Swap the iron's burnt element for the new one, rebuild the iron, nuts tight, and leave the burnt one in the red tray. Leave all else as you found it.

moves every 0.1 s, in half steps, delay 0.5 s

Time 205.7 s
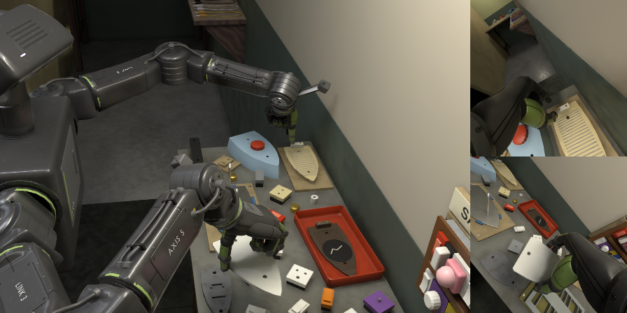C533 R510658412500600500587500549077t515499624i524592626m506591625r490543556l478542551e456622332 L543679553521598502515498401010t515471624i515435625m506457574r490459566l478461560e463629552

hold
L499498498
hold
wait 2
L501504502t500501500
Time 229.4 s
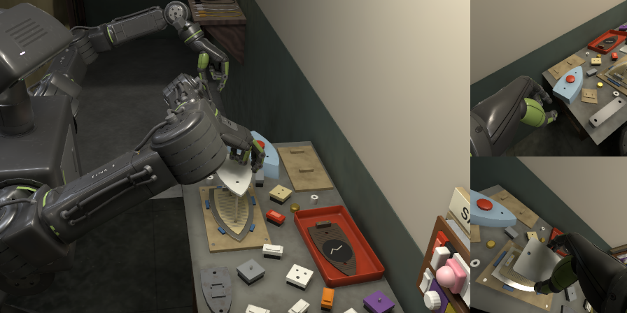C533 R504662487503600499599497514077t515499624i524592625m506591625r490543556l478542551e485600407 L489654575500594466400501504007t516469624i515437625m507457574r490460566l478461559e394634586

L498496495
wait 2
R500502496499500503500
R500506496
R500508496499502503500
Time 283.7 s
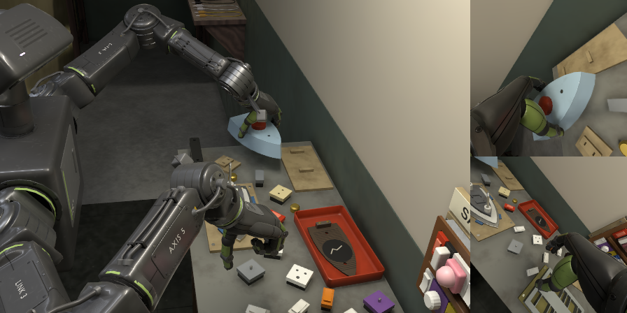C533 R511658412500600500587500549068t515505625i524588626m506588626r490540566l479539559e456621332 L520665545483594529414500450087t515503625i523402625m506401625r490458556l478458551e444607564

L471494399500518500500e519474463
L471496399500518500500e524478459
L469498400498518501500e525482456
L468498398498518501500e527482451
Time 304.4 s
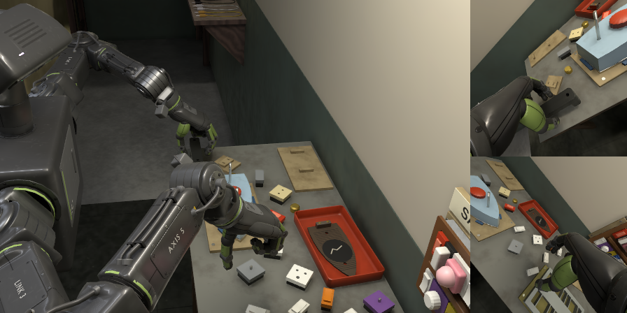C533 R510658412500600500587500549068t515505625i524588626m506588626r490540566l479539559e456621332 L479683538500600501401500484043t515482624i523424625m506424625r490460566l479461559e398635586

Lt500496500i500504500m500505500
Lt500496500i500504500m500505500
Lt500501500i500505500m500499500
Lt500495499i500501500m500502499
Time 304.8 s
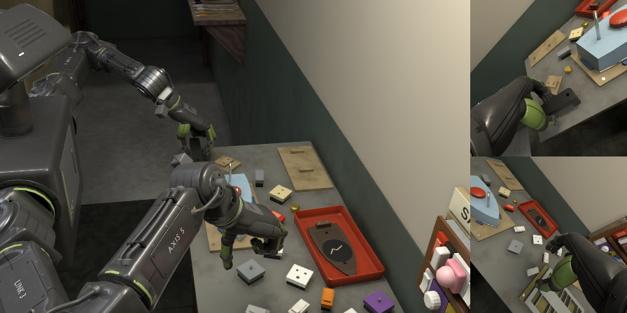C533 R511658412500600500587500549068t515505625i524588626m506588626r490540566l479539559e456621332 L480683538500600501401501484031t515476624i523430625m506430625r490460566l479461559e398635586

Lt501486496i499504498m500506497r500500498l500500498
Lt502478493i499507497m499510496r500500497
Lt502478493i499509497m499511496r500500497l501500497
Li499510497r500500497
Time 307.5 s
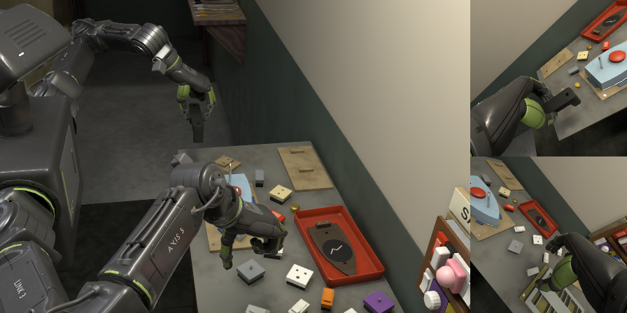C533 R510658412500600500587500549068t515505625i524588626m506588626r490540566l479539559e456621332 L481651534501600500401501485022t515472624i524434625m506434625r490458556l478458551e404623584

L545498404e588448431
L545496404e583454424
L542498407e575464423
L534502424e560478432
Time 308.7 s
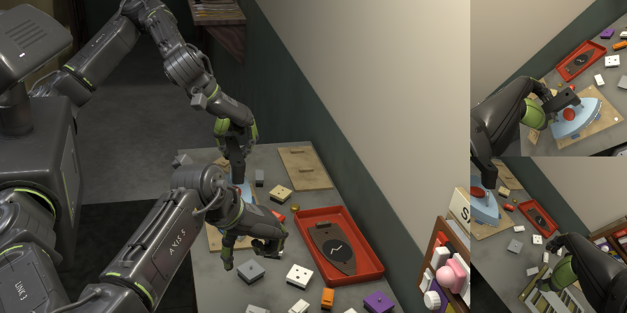C533 R511658412500600500587500549068t515505625i524588626m506588626r490540566l479539559e456621332 L504651484500600500401500484022t515472624i524434625m506434625r490458556l478458551e448596552

hold
hold
L495496502
hold
hold
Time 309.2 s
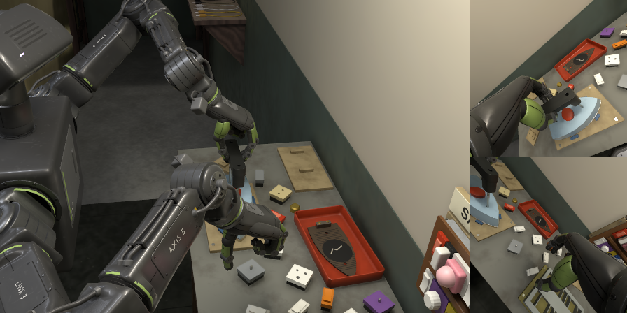C533 R511658412500600500587500549068t515505625i524588626m506588626r490540566l479539559e456621332 L504652484500600500401500484022t515472624i524434625m506434625r490457556l478458551e448596552

hold
L498504501504498498500
L500508500
L500508500502500499500
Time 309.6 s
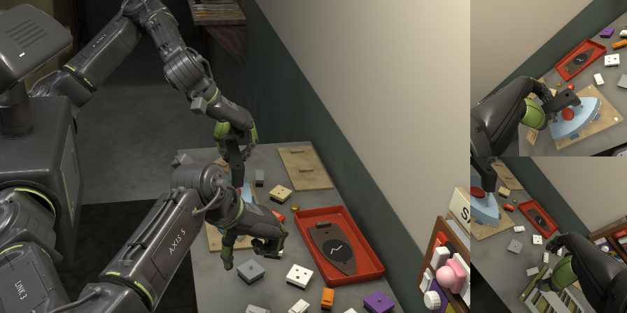C533 R511658412500600500587500549068t515505625i524588626m506588626r490540566l479539559e456621332 L504652484500600500401500484022t515472624i523434625m506434625r490457556l478458551e448596552

L498506501
L498506501
L499506503
hold
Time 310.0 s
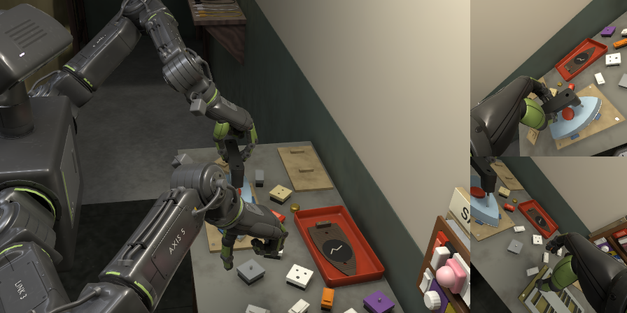C533 R511658412500600500587500549068t515505625i524588626m506588626r490540566l479539559e456621332 L504653484501600501401501483022t515472624i523434625m506434625r490457556l478458551e448596551

L496500502
Lt502480494
hold
hold
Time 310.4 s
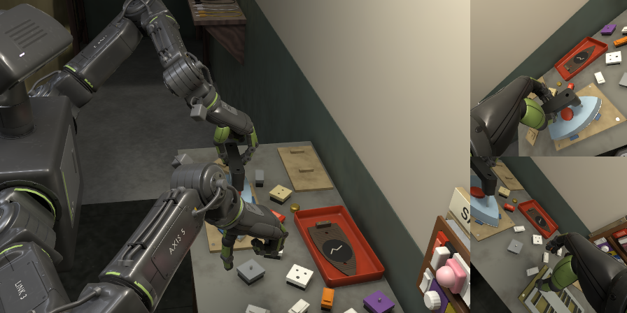C533 R511658412500600500587500549068t515505625i524588626m506588626r490540566l479539559e456621332 L504655484501600501401501483022t515472624i523434625m506434625r490457556l478458551e449596551

L499502503
L499508503
L498512501
L498512501502498499500
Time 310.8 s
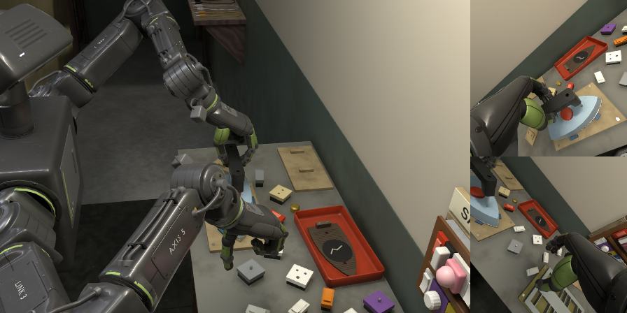C533 R511658412500600500587500549068t515505625i524588626m506588626r490540566l479539559e456621332 L504655484501600501401501483022t515472624i523434625m506434625r490457556l478458551e449597551

hold
hold
L496498502
hold
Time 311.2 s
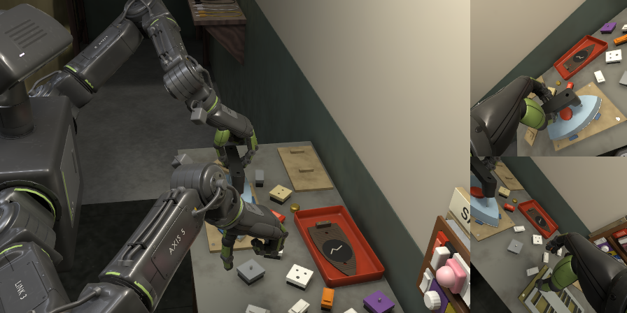C533 R511658412500600500587500549068t515505625i524588626m506588626r490540566l479539559e456621332 L504657484501600501401501483022t515472624i523434625m506434625r490457556l478458551e450597551

hold
L499504503
L499514503499500498500
L498524501e505506498
L498532501e509506496
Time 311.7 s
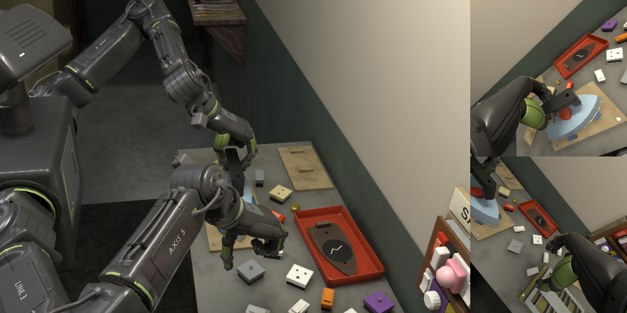C533 R511658412500600500587500549068t515505625i524588626m506588626r490540566l479539559e456621332 L504658484501600502402502483022t515472624i524435625m506434625r490457556l478458551e450598550

L498530501
L498524501
L498518501
L498512501
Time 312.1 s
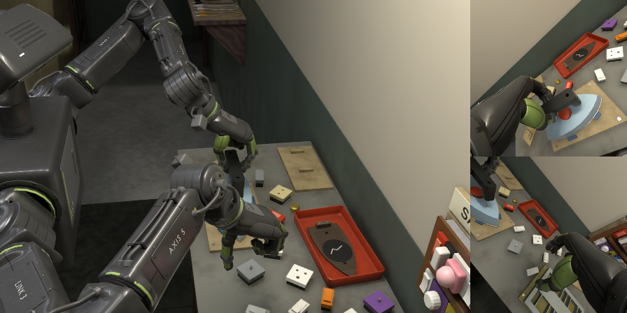C533 R511658412500600500587500549068t515505625i524588626m506588626r490540566l479539559e456621332 L504661484502600502402502483022t515472624i524435625m506434625r490457556l478458551e451599550

L499506503
hold
hold
hold
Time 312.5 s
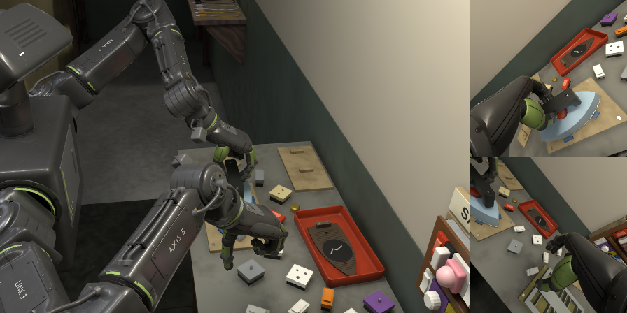C533 R511658412500600500587500549068t515505625i524588626m506588626r490540566l479539559e456621332 L504667484502600502402502483022t515472624i524435625m506434625r490457556l478458551e453601550

R495490493500496500500 Lt501490498i499505499m500506498
R489480485500490500500 L499498503t500499500i500500501m500501500
R481466471500484500500 Lt500502500i500498500m500498500
R476456460500480500500 L496494502t500503500i500496500m500496500
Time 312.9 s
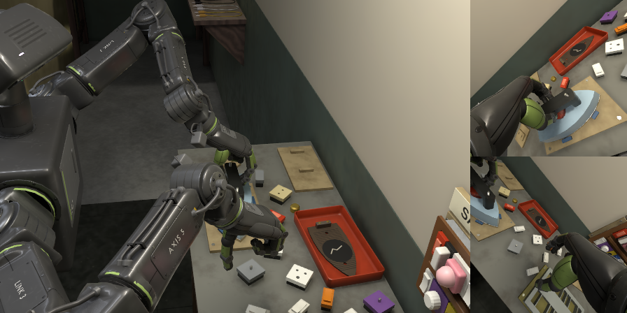C533 R511658412500600500587500549068t515505625i524588626m506588626r490540566l479539559e456621332 L504668484502600502402503483022t515472624i523435625m506435625r490457556l478458551e454601550

R474450455500476500500 L496484502t500510500i500489500m500489500r500501502l500501501
R473450457500476500500 L498472505r500500504l501502505
R479460468500482500500 L499458518t500506500i500494500r500501504l500501503
R487474480500488500500 L497452534500502500500l501502504
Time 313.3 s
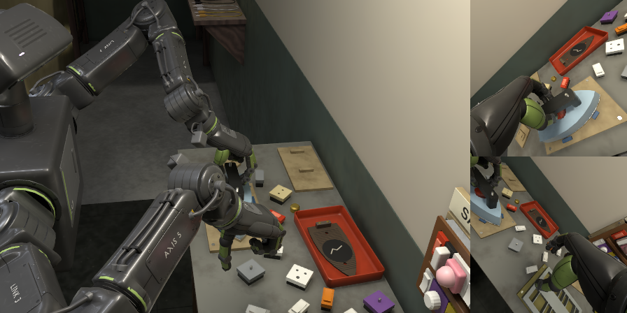C533 R509655410500600500585500553068t515505625i524588626m506588626r490540566l479539559e454622331 L504668484502600502402502483025t515474624i523434625m506434626r490457556l478458551e453601550

R493488494 L498464560r500503504l501502503
L499482583498504501500r500502504l501501504e442516562
R499498503 L501494598498506501500r500501504l500500502
L501500602498506501500l500500502
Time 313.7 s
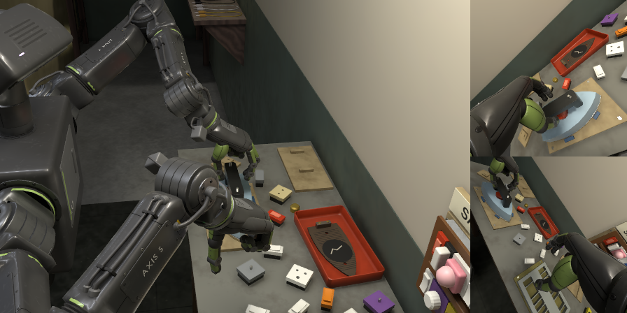C533 R504644399501600500574499567068t515505625i524588626m506588626r490540566l479539559e446626326 L504663486502600502402502483045t514483624i523423625m506423626r490458560l478460555e451600552

L499518592r500500502
R498498501 L500536579498502501500
L500560555500502500500e472540530
L500580530500502500500e490534517
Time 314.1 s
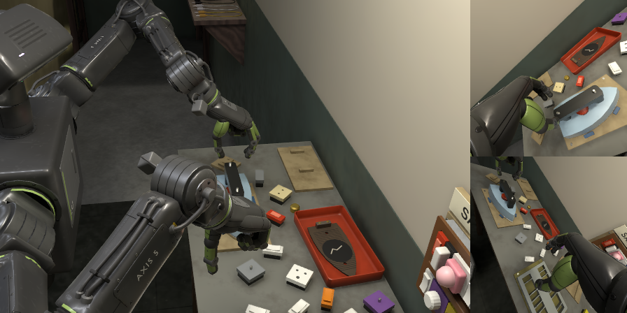C533 R503643398500600500572500569068t515505625i524588626m506588626r490540566l479539559e445626326 L505658502502600501401502486045t514483624i523423625m506423626r490460564l479461558e439603565

L499584512
L497578503
L498556501
L500532500
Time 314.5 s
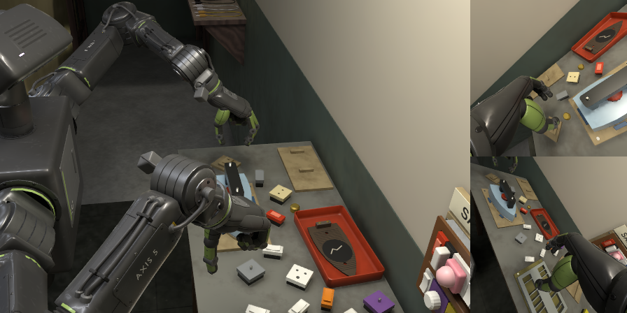C533 R503643398500600500572499569068t515505625i524588626m506588626r490540566l479539559e445627326 L505663519501600500401501488045t514483624i523423625m506423626r490460566l478461560e430611574

L497516499
hold
hold
hold
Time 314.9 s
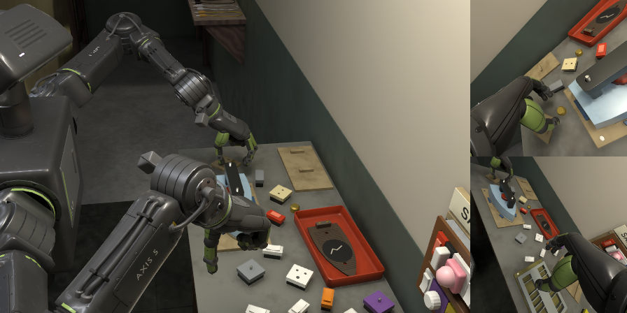C533 R503643398500600500572500569068t515505625i524588626m506589626r490540566l479539559e445626326 L505682521501600501401501488045t514483624i523423625m506423626r490460566l479461560e431620577

hold
L501498502
L502498499
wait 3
L496510500t501498500i500501500m500501500
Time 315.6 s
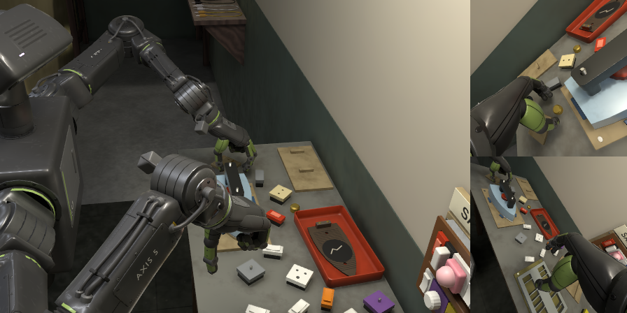C533 R503643398500600500572500569068t515505625i524588626m506588626r490540566l479539559e445626326 L505685521501600501401501488045t514483624i523423625m506423626r490460566l479461560e431621577

L494524501t501491499i500504500m500505499r500500499l500499499
L494528501t501497500i500501500m500502500r500499500l501500500
L495524498t501490499i500505500m500505499r500499498l501500499e507504497
L497514497t500501500i500502500m500502500r500500501l500500501
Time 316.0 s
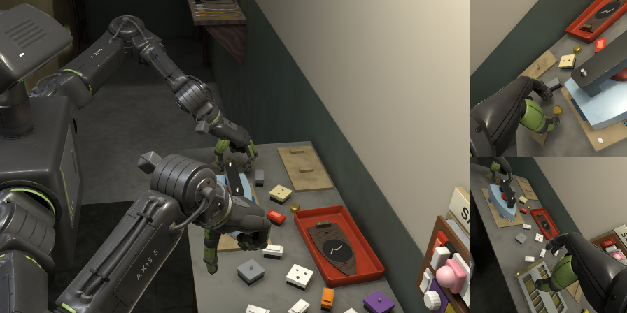C533 R503643398500600500572500569068t515505625i524588626m506588626r490540566l479539559e445626326 L505685521501600501401501488045t514483624i523423625m506423626r490460566l479461560e431621577

Lt500494499i500504499m500504499r500500499l500500499
L498500501t499504500i501500500m500500501r500500501l500500501
Lt499503501
Li500499501
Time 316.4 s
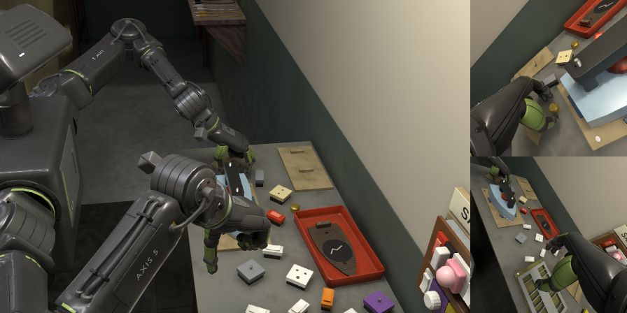C533 R503643398500600500572500569068t515505625i524588626m506588626r490540566l479539559e445626326 L504690521501600501401501488036t516477624i523426625m506426625r490459565l479461559e432623577

hold
Lt500494500i500505500m500506500
Li500506500
Lt500494500i500506500m500506500
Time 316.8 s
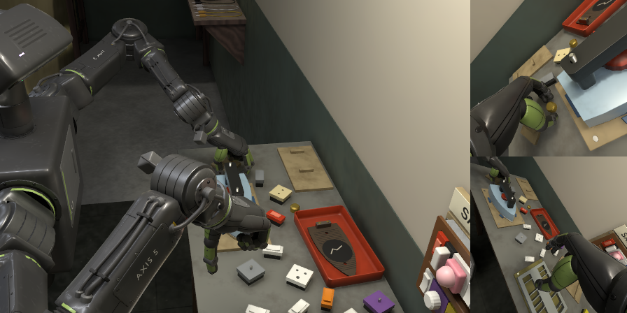C533 R503643398500600500572500569068t515505625i524588626m506588626r490540566l479539559e445626326 L504691521501600501401501488033t515477624i524429625m506428626r490460566l479461560e433623577

Lt500495500i500506500m500506500
Lt500495500i500506500m500506500
Lt500495500i500506500m500506500
Lt500498499i500502499m500502499
Lt501493498i499503499m500503498r500500499l500500499
